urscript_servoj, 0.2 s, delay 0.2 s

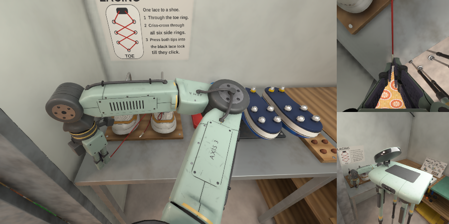R joints 49 102 -75 130 109 -93 -46, 557 109 66, 0 0 -100, -78 -63 0, 5. Torso joints 599. Base. Head -17 41. Camera 236 -25 516, 72 -22 -66, -29 -96 0
servoj([0.8612, 1.7850, -1.3168, 2.2764, 1.8955, -1.6185, -0.7995])
rq_move(245)
set_torso([0.599])
set_base([0.000, 0.000, 0.0000])
set_head([-0.2987, 0.7215])

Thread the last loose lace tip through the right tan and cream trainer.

servoj([0.7415, 1.8120, -1.3544, 2.3577, 1.8947, -1.5515, -0.6378])
rq_move(255)
